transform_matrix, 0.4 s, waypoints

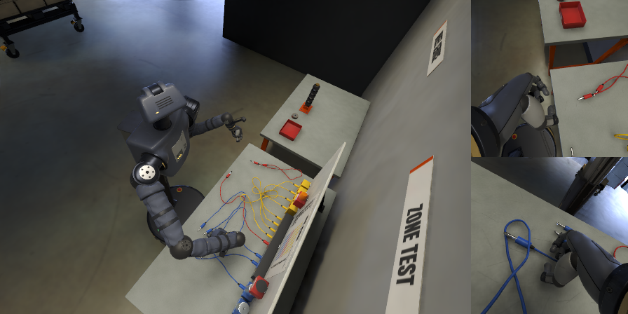R 417 -283 -3, -7 -19 -98, -93 36 0, 14, tips 17 26 107, 17 68 108, 7 44 74, -10 40 66, -22 39 60. L 364 374 138, 44 -42 -79, -9 -90 43, 14, tips 17 -27 107, 17 -67 108, 6 -44 74, -10 -40 66, -21 -39 59. Base. Camera 482 -579 1311, -8 57 -82, 95 29 11
right matrix: -0.351 -0.934 -0.070 0.417 -0.914 0.358 -0.189 -0.283 0.202 -0.003 -0.979 -0.003; gripper: 0.014; thumb: 0.017 0.026 0.107; index: 0.017 0.068 0.108; middle: 0.007 0.044 0.074; ring: -0.010 0.040 0.066; little: -0.022 0.039 0.060
left matrix: 0.892 -0.089 0.444 0.364 0.121 -0.898 -0.423 0.374 0.436 0.431 -0.790 0.138; gripper: 0.014; thumb: 0.017 -0.027 0.107; index: 0.017 -0.067 0.108; middle: 0.006 -0.044 0.074; ring: -0.010 -0.040 0.066; little: -0.021 -0.039 0.059
base: 0.000 0.000 0.000

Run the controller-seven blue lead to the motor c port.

right matrix: -0.352 -0.934 -0.070 0.417 -0.914 0.359 -0.190 -0.283 0.202 -0.003 -0.979 -0.003; gripper: 0.006; thumb: 0.018 0.031 0.106; index: 0.018 0.059 0.108; ring: -0.010 0.040 0.065; little: -0.021 0.039 0.059
left matrix: 0.892 -0.089 0.443 0.364 0.121 -0.898 -0.423 0.374 0.436 0.431 -0.790 0.138; thumb: 0.017 -0.026 0.106
